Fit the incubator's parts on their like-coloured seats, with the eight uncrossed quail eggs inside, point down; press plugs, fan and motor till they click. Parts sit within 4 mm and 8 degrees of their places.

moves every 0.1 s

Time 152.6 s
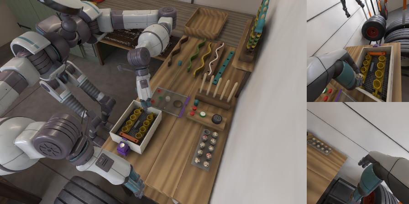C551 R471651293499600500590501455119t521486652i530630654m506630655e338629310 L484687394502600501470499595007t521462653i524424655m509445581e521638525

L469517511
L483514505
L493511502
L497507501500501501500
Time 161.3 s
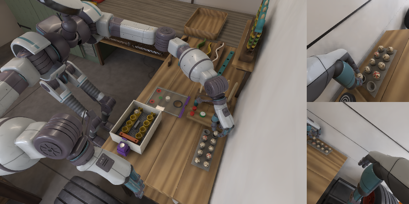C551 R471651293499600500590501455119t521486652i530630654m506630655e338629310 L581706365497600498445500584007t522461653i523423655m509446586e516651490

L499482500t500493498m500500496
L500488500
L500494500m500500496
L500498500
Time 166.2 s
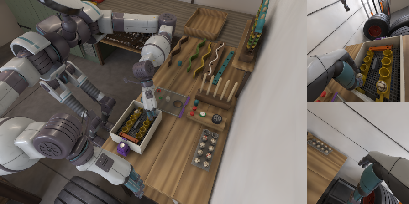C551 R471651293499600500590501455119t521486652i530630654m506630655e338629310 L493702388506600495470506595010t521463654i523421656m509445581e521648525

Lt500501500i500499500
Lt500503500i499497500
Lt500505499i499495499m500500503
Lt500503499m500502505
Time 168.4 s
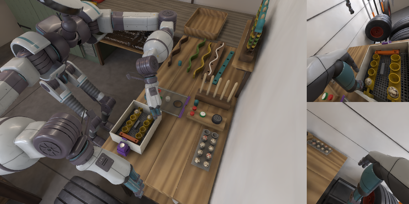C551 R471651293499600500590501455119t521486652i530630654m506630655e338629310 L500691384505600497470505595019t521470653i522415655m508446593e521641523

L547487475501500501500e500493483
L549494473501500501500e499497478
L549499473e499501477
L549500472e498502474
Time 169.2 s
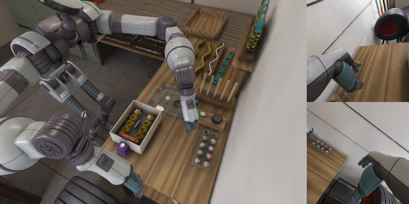C551 R471651293499600500590500455119t521486652i530630654m506630655e338629310 L540689362502600499470501595019t521470653i522415655m508446593e519641502

L547514473500500500500e492508460
L543517476
L536519480
L524518486500499499500
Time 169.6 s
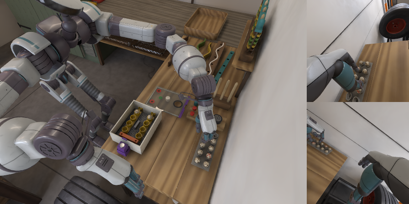C551 R471651293499600500590501455119t521486652i530630654m506630655e338629310 L557695352501600500470500595019t521470653i522415655m508446593e515645486

L512515492
L505511497
L502506499
L500503500
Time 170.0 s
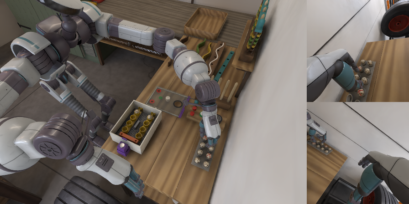C551 R471651293499600500590501455119t521486652i530630654m506630655e338629310 L561700350501600500469500595019t521470653i522415655m508446593e514648482

hold
hold
hold
hold
L501509501499500501500
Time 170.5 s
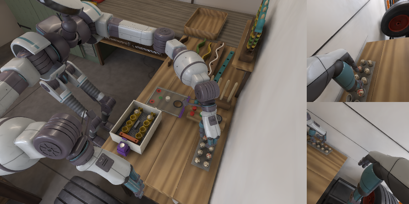C551 R471651293499600500590501455119t521486652i530630654m506630655e338629310 L560700350501600500469500595019t521470653i522415655m508446593e514648482

L501517501497500502500
L502524502
L501522501498500501500e500511501
L500518501
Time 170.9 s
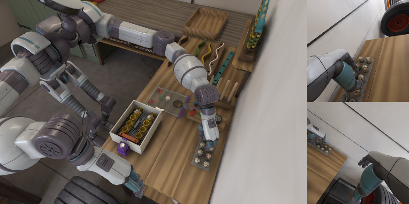C551 R472651293499600500590501455119t521486652i530630654m506630655e338629310 L561708350499600497469502595019t521470653i522415655m508446593e514653483

L500513500
L500507500
hold
hold
Lt501497500i501504500
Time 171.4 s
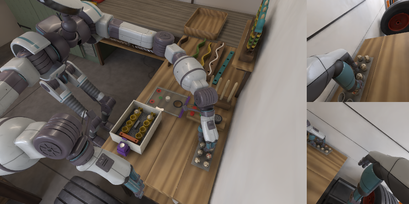C551 R471651293499600500590501455119t521486652i530630654m506630655e338629310 L561712350499600497469503595019t521470653i522415655m508446593e513655483

Lt500493500i501508500
Lt500490500
Lt500495500i501508500
Lt500495500
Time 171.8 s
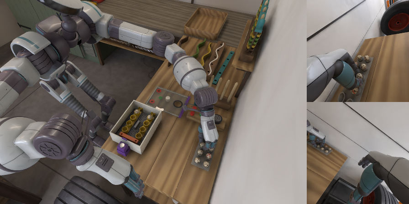C551 R471651293499600500590501455119t521486652i530630654m506630655e338629310 L561712350499600497469503595008t521462654i523422656m508446593e513655483

Lt501498499i501505499
Lt501494498i501507497m500500497
Lm500501496
L500498500t501492498i501508498
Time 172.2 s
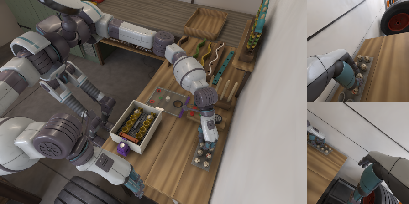C551 R471651293499600500590501455119t521486652i530630654m506630655e338629310 L561712350499600497469503595007t521463653i524424655m508446590e513655483

L500489500m500500496
L500479500m500500496
L500476500
L499481500m500500496
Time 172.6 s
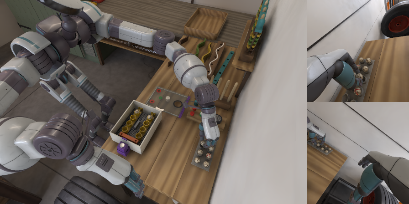C551 R471651293499600500590501455119t521486652i530630654m506630655e338629310 L561705350499600497469503595007t521462653i524424655m509446586e514652484

L500489500
L500494500
Lm500499498
L500499500
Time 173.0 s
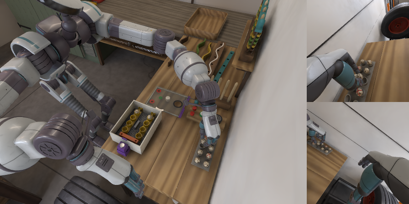C551 R471651293499600500590501455119t521486652i530630654m506630655e338629310 L560702350499600497469503595007t521462653i524424655m509446583e514650484

hold
hold
hold
L490493499e502493504
L478485499e504488509
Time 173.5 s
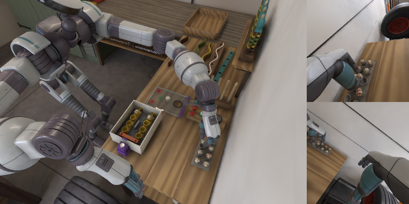C551 R472651293499600500590501455119t521486652i530630654m506630655e338629310 L559701350499600497469503595007t521462653i524424655m509445582e514649484

L464477501501501500500e505484516
L453476506e507484519
L448478511501500500500e508484522
L446482515501500500500e507485524
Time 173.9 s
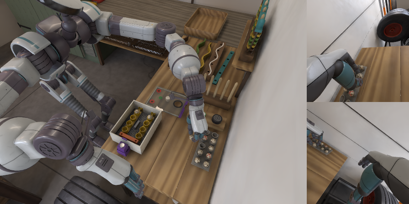C551 R471651293499600500590501455119t521486652i530630654m506630655e338629310 L542692352500600497469502595007t521462653i524424655m509445582e517643492

L446485519501501500500e506488525
L446488521501501500500e505490525
L446492524e504492522
L447493526e504492523
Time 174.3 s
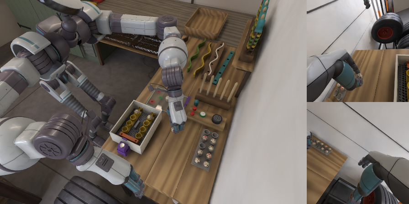C551 R471651293499600500590501455119t521486652i530630654m506630655e338629310 L520687361501600498470502595007t521462653i524424655m509445582e519638502

L447494528e503493521
L447498528502501501500e502495517
L448497528e501493514
L448500528
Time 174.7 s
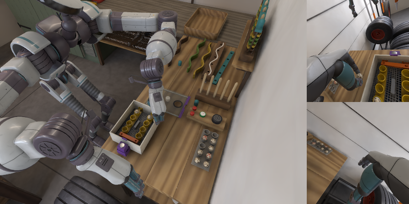C551 R471651293499600500590501455119t521486652i530630654m506630655e338629310 L499685372501600499470502596007t521462653i524424655m509445582e520636510

L449502529501500500500
L449505528e500498507
L453510525502500500500
L459514521
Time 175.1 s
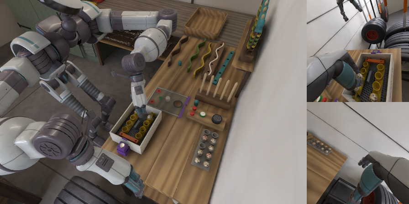C551 R471651293499600500590501455119t521486652i530630654m506630655e338629310 L479687384502600499470501595007t521462653i524424655m509445582e521635514

L471517514
L484516508501501500500
L494512503
L498507501
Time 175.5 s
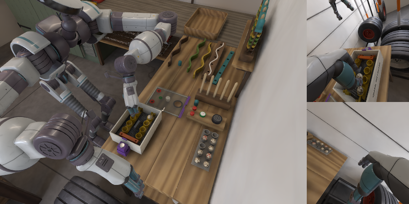C551 R471651293499600500590501455119t521486652i530630654m506630655e338629310 L470693388502600501471500596007t521462653i524424655m509445582e521639514

L499502500
hold
hold
hold
hold
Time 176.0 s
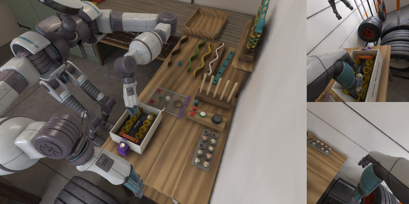C551 R471651293499600500590501455119t521486652i530630654m506630655e338629310 L470694388502600501471500596007t521462653i524424655m509445582e521640513

L500504500499500501500
L500507500498500501500
L500509501e500505503
L500509500
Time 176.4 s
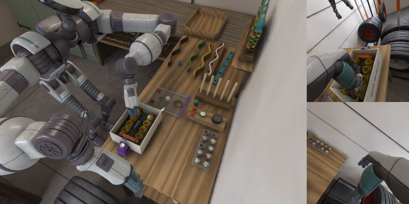C551 R471651293499600500590501455119t521486652i530630654m506630655e338629310 L470697388501600499471501596007t521462653i524424655m509445582e521642515

L500509500
L500509500
L500509500
L500509500t501494499i500505499m500500499
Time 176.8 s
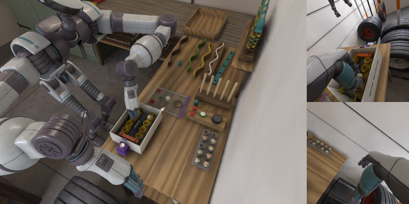C551 R471651293499600500590501455119t521486652i530630654m506630655e338629310 L470700388501600499471501596007t521462653i524424655m509445582e521644515

Lt500498500i500502500m500500499
L500502500t500501500i501500500m500500501
Li500500499m500500501
Lt500501500i500499500
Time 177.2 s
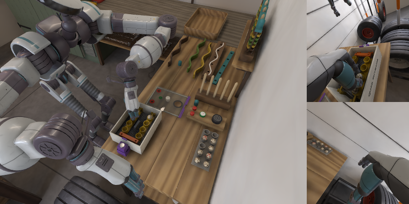C551 R471651293499600500590501455119t521486652i530630654m506630655e338629310 L470701388501600499471501596010t521464654i524423655m509445582e521645515

Lt500501500
Lt500503500i499497500
Lt500505499i499494499m500500503
Lt500503500
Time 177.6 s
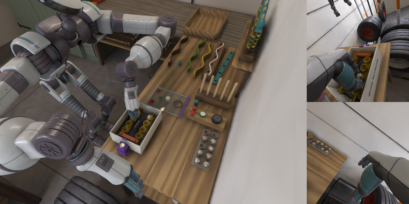C551 R471651293499600500590501455119t521486652i530630654m506630655e338629310 L470701388501600499471501596015t521467653i523419655m509445583e521645515

Lt501500500
Li500499500m500500503
Lt500499500
Lm500500503
Lm500500503
hold
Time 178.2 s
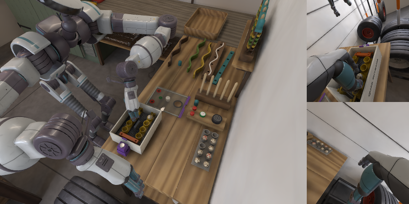C551 R471651293499600500590501455119t521486652i530630654m506630655e338629310 L470701388501600499471501596016t521467653i523417655m509445589e521645515

Lm500500503
Lm500500503
hold
Lm500500502
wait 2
L500489500
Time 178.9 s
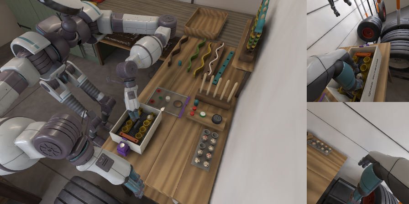C551 R471651293499600500590501455119t521486652i530630654m506630655e338629310 L470701388501600499471501596015t521467653i523417655m509446592e521645515

L503479499t500502500i499499500e500485499
L514475495500498500500i499498500e500481500
L527479490500497500500t500502500i500498500e500484501
L539484484500496500500i500499500e500490500
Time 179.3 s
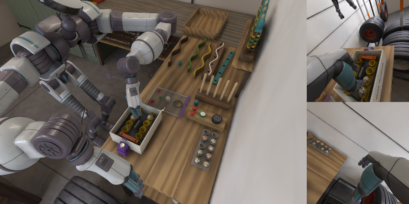C551 R471651293499600500590500455119t521486652i530630654m506630655e338629310 L475693386501600499469501595018t521469653i523415655m509446593e521639515

L547489480500496500500e500494498
L551493478500496500500e500497496
L551496478500496500500e500499494
L551498478500496499500e499500489
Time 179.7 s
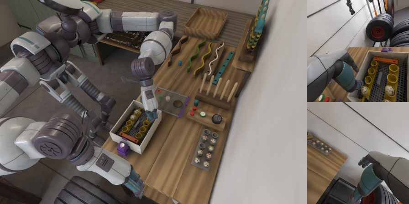C551 R471651293499600500590501455119t521486652i530630654m506630655e338629310 L495689377501600500464501593018t521469653i523415655m509446593e521637513

L551499478500496499500e499501489
L552501478500496499500e499501487
L551502477499496500500e498502483
L551502477499497500500e498502483
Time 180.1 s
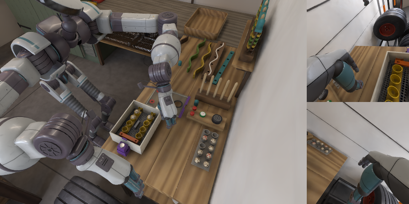C551 R471651293499600500590501455119t521486652i530630654m506630655e338629310 L516689368501600500459500591018t521469653i523415655m509446593e520638507

L552500477499497499500e497502480
L551504479500496499500e496504477
L551502478500496499500e495503474
L551505478500496499500e494505471
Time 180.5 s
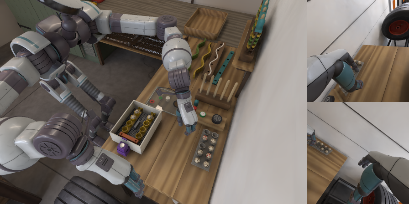C551 R471651293499600500590500455119t521486652i530630654m506630655e338629310 L537689359500600501454499589018t521469653i523415655m509446593e518638498

L552507477499496499500e493506468
L551507477499496499500e490506467
L550510479500496498500e488507463
L545513481500496498500e486508465
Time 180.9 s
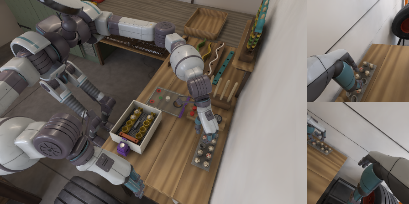C551 R472651293499600500590501455119t521486652i530630654m506630655e338629310 L558692350500600501450499587018t521469653i523415655m509446593e514641483

L537518485500496499500e487510467
L526517490499497499500e491508476
L515514494499498498500
L507509497
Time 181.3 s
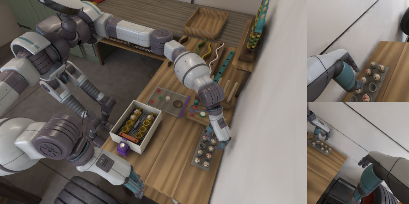C551 R472651293499600500590501455119t521486652i530630654m506630655e338629310 L570699345500600501446500584018t521469653i523415655m509446593e510644472

L502506500500499499500
hold
hold
hold
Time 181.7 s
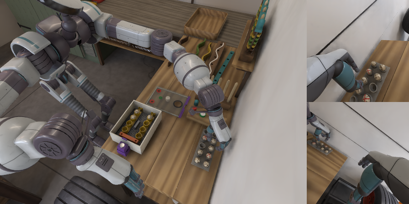C551 R471651293499600500590501455119t521486652i530630654m506630655e338629310 L570700345501600501446500584018t521469653i523415655m509446593e510645472

L500501500
hold
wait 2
L501508500499500501500
L502516501498500503500
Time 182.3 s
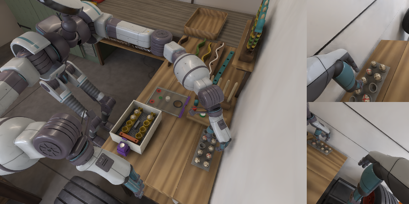C551 R471651293499600500590501455119t521486652i530630654m506630655e338629310 L570702345500600500446500584018t521469653i523415655m509446593e510645472

L502523502498500503500
L501522501
L500519500
L500512500
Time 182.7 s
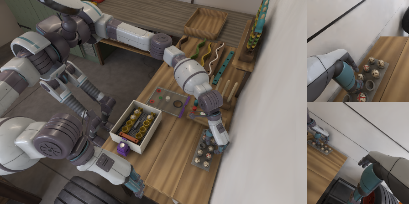C551 R472651293499600500590501455119t521486652i530630654m506630655e338629310 L571711345498600498446500584018t521469653i523415655m509446593e509651472

L500506500
hold
hold
Lt500498500i500502500
Lt500494500i500506500
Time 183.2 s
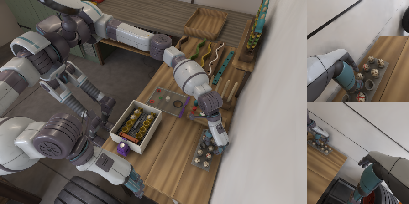C551 R471651293499600500590501455119t521486652i530630654m506630655e338629310 L571712346498600498446500584018t521469653i523415655m509446593e509652472

Lt500491500i501509500
Lt500490500i501506500
Lt500496500i501506500
Lt500499499i500503499
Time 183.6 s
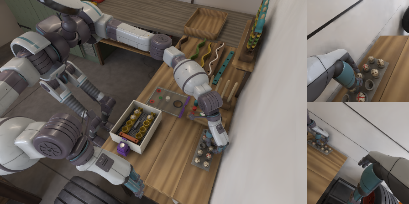C551 R471651293499600500590501455119t521486652i530630654m506630655e338629310 L571712346498600498446500584008t521461654i523421656m509446593e509652472

Lt501496498i501507498m500500497
Lm500501496
L500498500t501493498i501507498
L500489500m500500496
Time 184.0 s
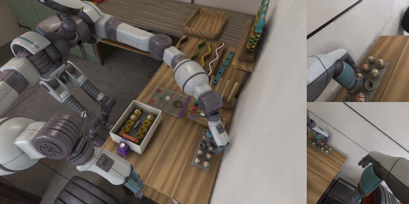C551 R471651293499600500590501455119t521486652i530630654m506630655e338629310 L571712346498600498446500584007t521462653i524423655m509446589e509652472

L500479500m500500496
L500476500m500500496
L500481500m500500496e501487503
L500488500
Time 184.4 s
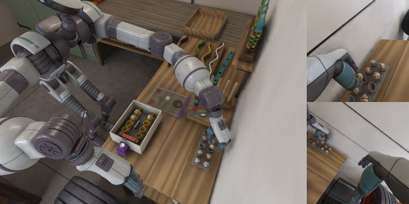C551 R471651293499600500590501455119t521486652i530630654m506630655e338629310 L571703346498600498446501584007t521462653i524423655m509446584e510648473

L500493500m500499497
hold
hold
hold
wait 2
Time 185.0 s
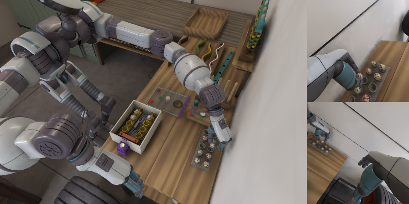C551 R471651293499600500590501455119t521486652i530630654m506630655e338629310 L571702346498600498446500584008t521462653i524423655m509445581e510647473

L490494499
L479488499500501500500
L466482500499503500500
L456481504500504500500e510489525
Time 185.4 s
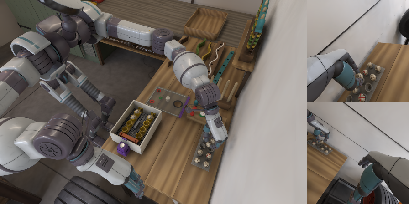C551 R471651293499600500590501455119t521486652i530630654m506630655e338629310 L563697345498600498447501585008t521462653i524423655m509445581e512645477

L450482508500504500500e511486526
L448484511500504500500
L447486513500504500500
L447488514500504501500
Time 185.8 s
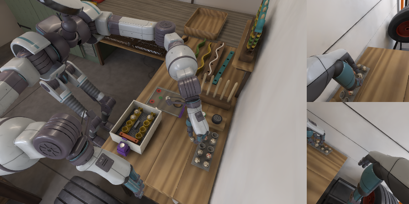C551 R471651293499600500590501455119t521486652i530630654m506630655e338629310 L542691349500600497452502588008t521462653i524423655m509445581e516640489

L447489515501504501500e505491521
L447490517501504501500e505490520
L447490517501505500500e504490518
L448493518501505500500e503494515
